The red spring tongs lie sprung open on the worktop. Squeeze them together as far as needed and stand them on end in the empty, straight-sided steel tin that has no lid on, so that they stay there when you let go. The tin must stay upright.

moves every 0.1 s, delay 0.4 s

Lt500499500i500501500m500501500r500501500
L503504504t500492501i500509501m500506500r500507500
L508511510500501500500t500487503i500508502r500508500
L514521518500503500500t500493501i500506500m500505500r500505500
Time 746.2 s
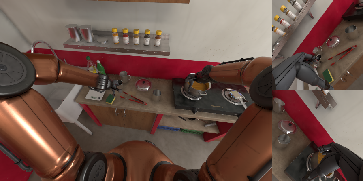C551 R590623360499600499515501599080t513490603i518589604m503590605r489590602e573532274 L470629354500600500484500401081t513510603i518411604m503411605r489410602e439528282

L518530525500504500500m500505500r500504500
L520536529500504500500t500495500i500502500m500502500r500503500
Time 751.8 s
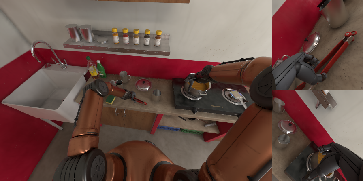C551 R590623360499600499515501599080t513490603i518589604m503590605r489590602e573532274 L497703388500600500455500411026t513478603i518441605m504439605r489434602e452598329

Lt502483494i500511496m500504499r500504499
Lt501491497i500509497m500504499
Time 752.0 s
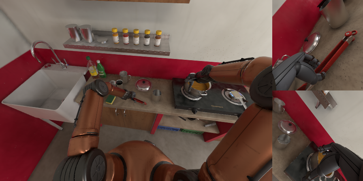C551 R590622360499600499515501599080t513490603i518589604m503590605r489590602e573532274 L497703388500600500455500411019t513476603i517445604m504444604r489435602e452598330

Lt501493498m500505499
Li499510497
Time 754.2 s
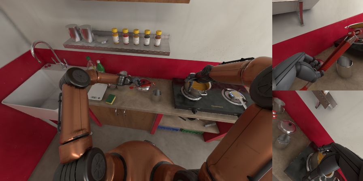C551 R590622360499600499515501599080t513490603i518589604m503590605r489590602e573532274 L515654389557581488470507405006t512470603i517452605m504451605r489447601e438576323

L529490500496496482500r500501500
L528492501495496482500
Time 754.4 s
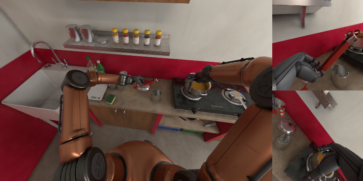C551 R590622360499600499515501599080t513490603i518589604m503590605r489590602e573532274 L522650389567573486474506404006t512470603i517452605m504451605r489447601e437580324

L526493501495496482500
L524494500495496483500
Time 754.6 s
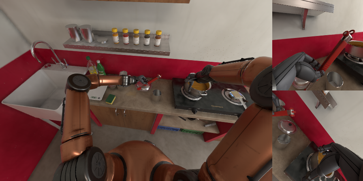C551 R590623360499600499515501599080t513490603i518589604m503590605r489590602e573532274 L529647389577563486477506403006t512470604i515452605m504452605r489448601e436587325

L521495499495496482500i502516493r500501500
L518497499496496483500
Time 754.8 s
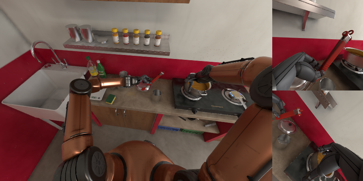C551 R590623360499600499515501599080t513490603i518589604m503590605r489590602e573532274 L536644389585551486481505402006t513470604i515452605m504452605r489449601e435596326

L513499500496496484500
L509500500496497486500t503477490i495513494r500502500
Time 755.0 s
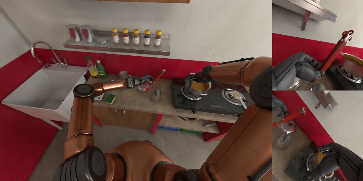C551 R590622360499600499515501599080t513490603i518589604m503590605r489590602e573532274 L542643390591539487484503401006t513470604i515452605m504452605r489449601e437606326

L505500499497498488500
L503500499498498491500
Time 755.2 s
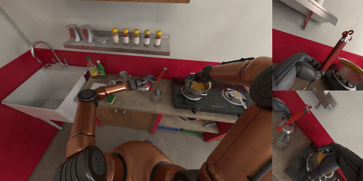C551 R590622360499600499515501599080t513490603i518589604m503590605r489590602e573532274 L546641390596527488487501401006t513470604i517452605m504452605r489449601e438616325

L501500499499498494500i498514494r501503499
L500500500499499497500
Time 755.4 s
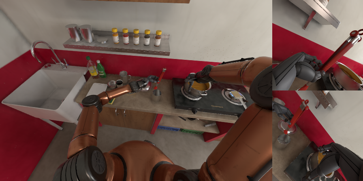C551 R590622360499600499515501599080t513490603i518589604m503590605r489590602e573532274 L549640390598515490490499400006t513472604i523454605m504452605r489449602e441625323

hold
hold
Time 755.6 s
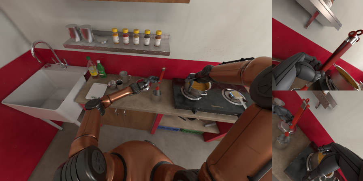C551 R590623360499600499515501599080t513490603i518589604m503590605r489590602e573532274 L551640390599506492492497400006t512471604i519453605m504452605r489450602e443631321

L500499499
hold
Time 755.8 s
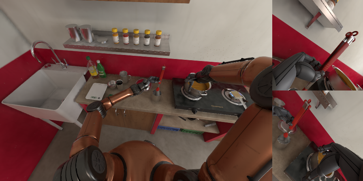C551 R590622360499600499515501599080t513490603i518589604m503590605r489590602e573532274 L551640390600501493493497400006t512471604i517453605m504452605r490451601e444635319

L500500500
L502506502501500499500
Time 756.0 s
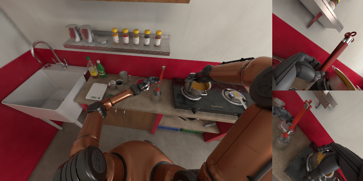C551 R590622360499600499515501599080t513490603i518589604m503590605r489590602e573532274 L551640390600500493493496400006t512471604i517452605m504452605r490452601e444635319

L503513504502500499500
L503523503502500499500t505477490i500516493
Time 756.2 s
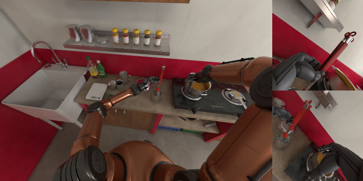C551 R590623360499600499515501599080t513490603i518589604m503590605r489590602e573532274 L551640390600500493493496400006t512471604i517452605m504452605r490452601e444635319

L501530501502500499500
L500533500502500499500
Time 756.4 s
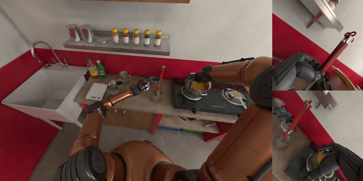C551 R590622360499600499515501599080t513490603i518589604m503590605r489590602e573532274 L551640390600500493493496400006t512471604i517452605m504452605r490452601e444635319

L500534500
L500534500
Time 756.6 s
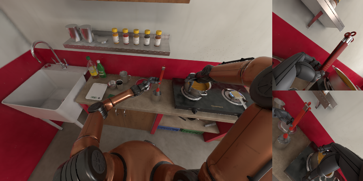C551 R590622360499600499515501599080t513490603i518589604m503590605r489590602e573532274 L552643391600500493493498400006t512471604i517452605m504452605r490452601e446636319

L500533500
L500528500
